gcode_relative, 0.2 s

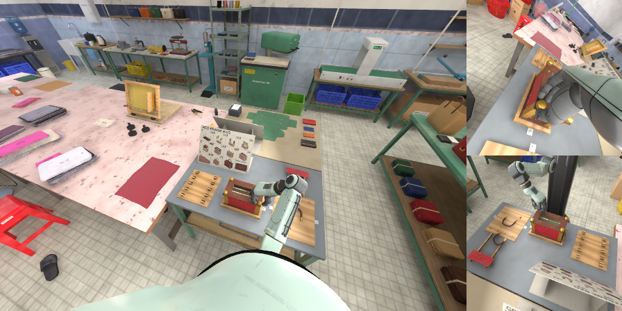R 538 58 158, 0 1 -100, 7 100 1, 25, tips 19 34 149, 31 77 150, 8 79 149, -14 48 80. Base. Head 23 46. Camera 105 31 940, 64 27 -72, 39 -92 0

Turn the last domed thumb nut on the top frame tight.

G91 G1 X0.5 Y0.0 Z-0.1 A0.0 B0.0 C-1.6 S17.3
M100 (thumb) 0.1 2.3 0.0
M100 (index) 0.0 -2.9 0.1
M100 (middle) 0.0 -2.1 0.0
